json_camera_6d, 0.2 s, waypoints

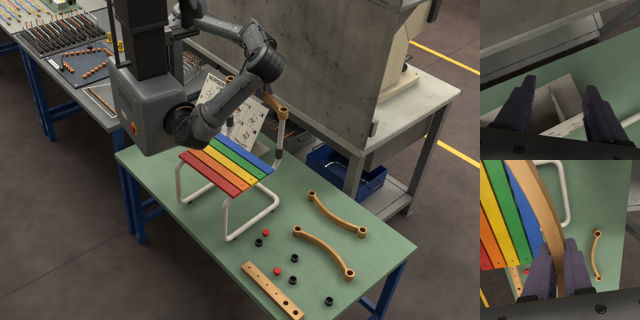R 82 -257 1918, -4 75 66, 71 -45 54, 15. L 131 -329 2306, 34 68 65, 14 65 -75, 55. Base. Camera 1593, 3 -75 -66
{"right": {"position": [0.082, -0.257, 1.918], "rotation": [-0.703, -0.490, 0.516, 0.711, -0.446, 0.544], "gripper": 0.015}, "left": {"position": [0.131, -0.329, 2.306], "rotation": [0.931, -0.344, -0.123, 0.140, 0.646, -0.750], "gripper": 0.055}, "base": [0.000, 0.000, 0.000]}

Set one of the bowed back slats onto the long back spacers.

{"right": {"position": [0.080, -0.219, 1.951], "rotation": [-0.702, -0.486, 0.521, 0.711, -0.448, 0.542], "gripper": 0.000}, "left": {"position": [0.131, -0.329, 2.306], "rotation": [0.931, -0.344, -0.123, 0.140, 0.646, -0.750], "gripper": 0.055}, "base": [-0.001, 0.000, 0.000]}
